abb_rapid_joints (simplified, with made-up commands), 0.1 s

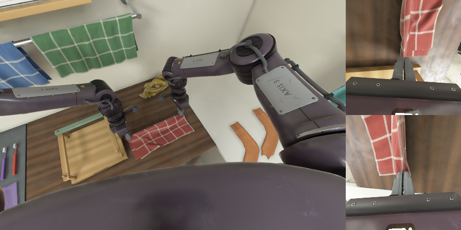R joints 86 6 -127 61 -65 23 38, 501 -105 848, -23 -8 -97, 92 32 -24, 2. L joints 85 37 -120 94 -61 7 76, 402 174 849, -23 -9 -97, -91 -32 25, 2. Torso joints 813. Base. Head -8 60. Camera 123 -8 1507, 49 -7 -87, -14 -99 0
T_ROB_R: MoveAbsJ [86.1,5.9,-127.4,60.5,-65.4,22.6,37.6], v10, fine, tool0;
T_ROB_R: g_MoveTo 1.7;
T_ROB_L: MoveAbsJ [85.0,36.9,-119.8,94.3,-60.6,7.3,76.1], v10, fine, tool0;
T_ROB_L: g_MoveTo 2.1;
Set_torso [813.2];
Set_base [0.0,0.0,0.0];
Set_head [-7.9,60.1];

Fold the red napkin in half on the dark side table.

T_ROB_R: MoveAbsJ [83.6,3.5,-127.2,54.6,-66.3,22.8,34.9], v300, fine, tool0;
T_ROB_R: g_MoveTo 2.8;
T_ROB_L: MoveAbsJ [84.1,35.7,-120.3,90.9,-59.9,8.1,74.4], v150, fine, tool0;
T_ROB_L: g_MoveTo 2.9;
Set_torso [812.2];
